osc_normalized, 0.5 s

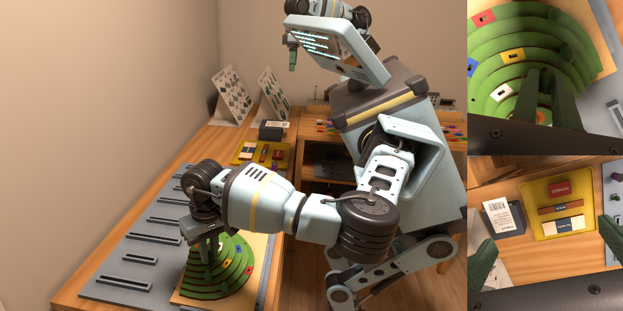R 352 -251 395, 0 0 -100, 0 100 0, 110. L 478 513 99, 0 0 -100, 71 71 0, 15. Base. Camera 288 1016 635, 21 -86 -46, -97 -23 -2

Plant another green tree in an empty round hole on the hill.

[0.000, 0.000, 0.000, 0.000, 0.000, 0.000, -1.00, -0.004, -0.005, -0.061, 0.000, 0.000, 0.000, 0.80, 0.000, 0.000, 0.000]
